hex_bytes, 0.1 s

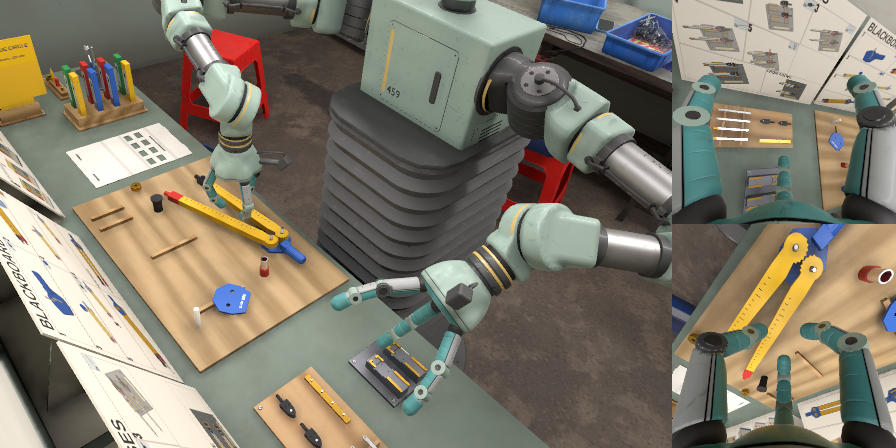R -131 694 814, -2 100 6, -50 4 -87, 43, tips 0 -30 146, 26 15 146, -25 15 146. L 109 547 386, -75 57 -33, -65 -71 26, 142, tips 0 82 147, 71 -41 147, -71 -41 147. Base. Camera 1586, 7 67 74, 100 -10 0

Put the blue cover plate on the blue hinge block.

800800800800800800B22800800800800800800800800800800800800800800800000800800800800800800800800800800800800
